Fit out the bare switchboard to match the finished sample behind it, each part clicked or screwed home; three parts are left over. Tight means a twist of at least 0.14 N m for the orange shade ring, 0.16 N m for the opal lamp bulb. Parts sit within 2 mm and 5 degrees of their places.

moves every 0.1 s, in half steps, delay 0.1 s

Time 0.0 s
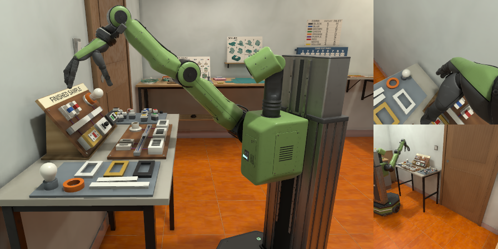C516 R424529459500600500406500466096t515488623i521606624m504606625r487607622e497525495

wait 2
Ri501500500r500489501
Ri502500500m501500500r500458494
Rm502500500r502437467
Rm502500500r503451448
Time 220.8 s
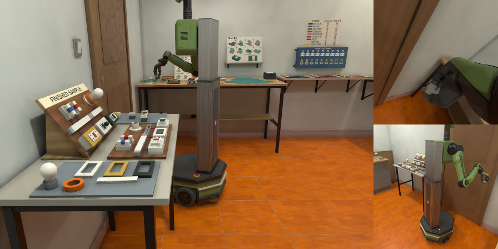C516 R434567871492599512432486572018t515530624i524563625m506563625r490543556e518554845

B446503442
B441503438
R502498499 B437504434
B434505429
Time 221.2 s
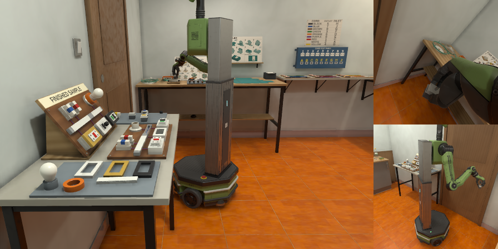C516 R477567873494599513447486583018t515530624i524563625m506563625r490543556e554554833

B432505427
R502498499 B430505427
B429505426
B428505424
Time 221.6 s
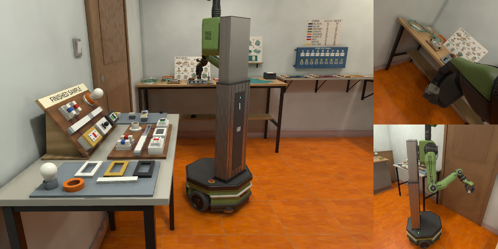C516 R531567865497599514467486593018t515530624i524563625m506563625r490543556e596554809

B429505424
R499500498500500500500 B429505425
B432505428
B434505431
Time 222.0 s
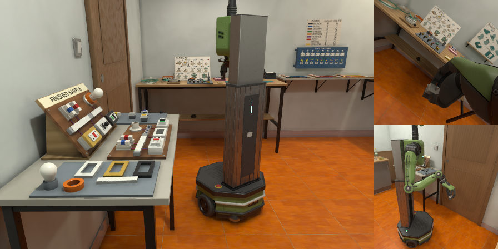C516 R582567844500599514489486598018t515530624i524563625m506563625r490543556e633554774

R498498501 B438504435
B441504439
B446504443
R498500501 B451503449
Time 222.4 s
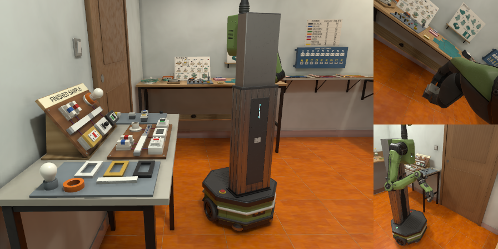C516 R621567817503599514509486599018t515530624i524563625m506563625r490543556e657554738

B457503457
B463502462
B470502469
R498500504 B477502477
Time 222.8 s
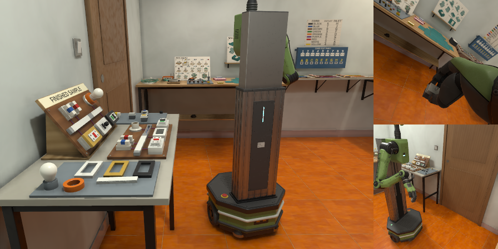C516 R644567794505599514522485596018t515530624i524563625m506563625r490543556e670554709

B484501484
B491501492
B496501497
B494501498
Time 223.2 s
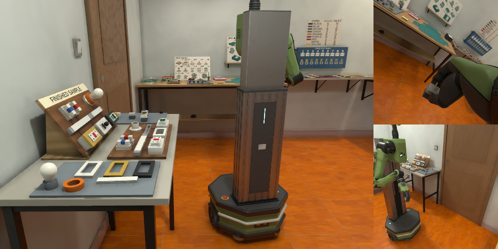C516 R650567787505599513526486595018t515530624i524563625m506563625r490543556e674554698

R498500501 B487501498
B479501500
B471501503
B464501506
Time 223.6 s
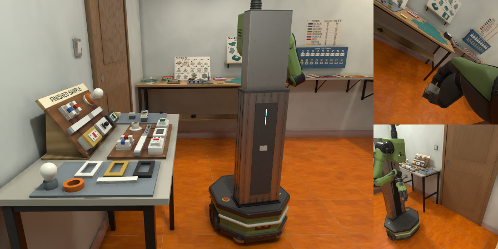C516 R653567780506599513528486595018t515530624i524563625m506563625r490543556e675554692

B457500508
B451500508
B446500507
B441499507
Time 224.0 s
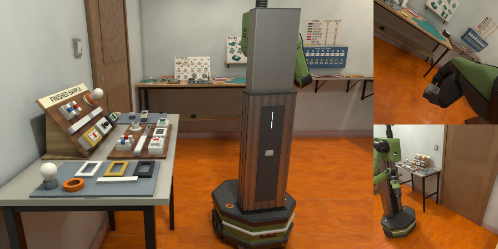C516 R657567760506599513528486595018t515530624i524563625m506563625r490543556e678554674

B436499507
B434499505
B431499504
B429499504
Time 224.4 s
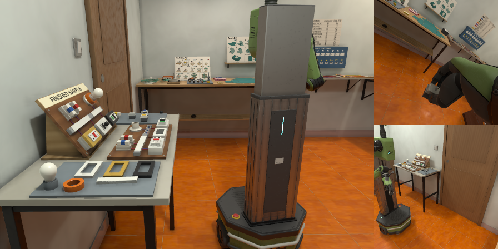C516 R661567733506599513527486595018t515530624i524563625m506563625r490543556e683554647

B429499503
B430499502
B431498502
B433499501
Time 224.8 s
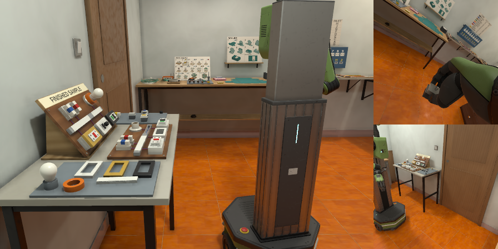C516 R666567703506599513526486595018t515530624i524563625m506563625r490543556e689554617

B435499498
B439499498
B444499499
B450499498
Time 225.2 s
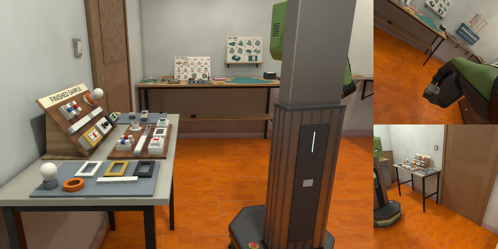C516 R672567676505599513526486595018t515530624i524563625m506563625r490543556e694554590

B455499498
B462499498
B469499498
B476499498
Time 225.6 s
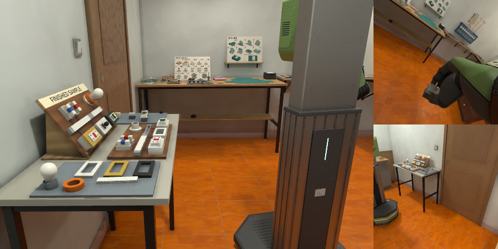C516 R675567657505599513526486595018t515530624i524563625m506563625r490543556e698554570

B484499498
B492499498
B498499501
B501499507
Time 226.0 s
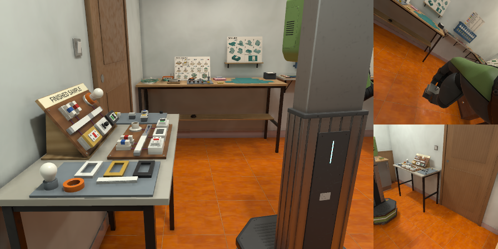C516 R677567651505599513527486595018t515530624i524563625m506563625r490543556e700554562

B501499515
B500499522
B500499528
B500499533
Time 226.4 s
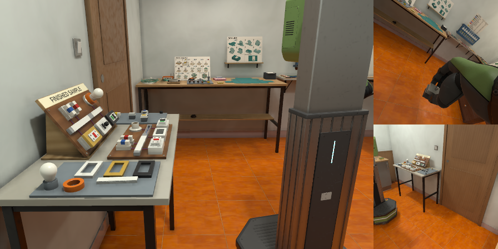C516 R671567654505599513522486596018t515530624i524563625m506563625r490543556e699554565

R498500501 B500499539
B500499544
B500499550
B500499555
